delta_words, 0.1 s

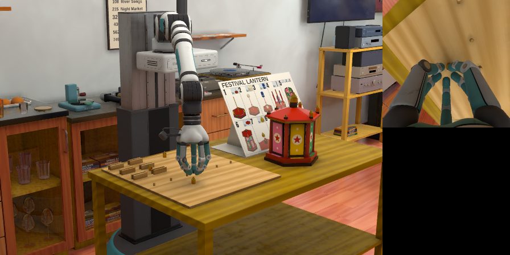R 5 549 1659, 3 98 -17, 63 12 77, 21, tips 0 -19 147, 18 -5 146, 11 15 146, -11 15 146, -18 -5 147. Base. Camera 605, 0 24 97, 100 0 0

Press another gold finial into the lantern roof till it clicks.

R down 13 tipaway 0 open 1t500501499i500500500m500500500r501500500l500500500 B500500500
